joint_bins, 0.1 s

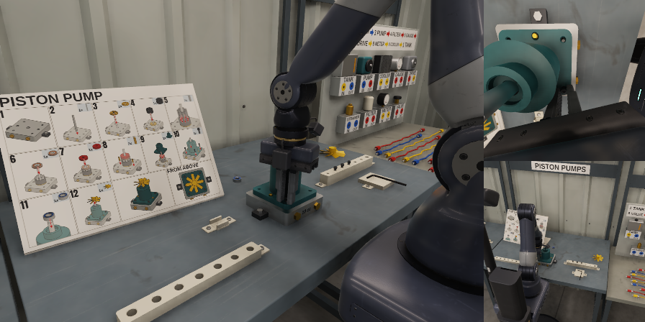R joints -10 25 118 1 38 -97, 363 54 55, 0 1 -100, -96 -28 0, 13. Torso joints 524. Base. Camera -19 519 352, 70 -62 -34, -66 -75 1

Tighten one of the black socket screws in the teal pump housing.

128 128 128 128 128 89 54 128 128 128 128
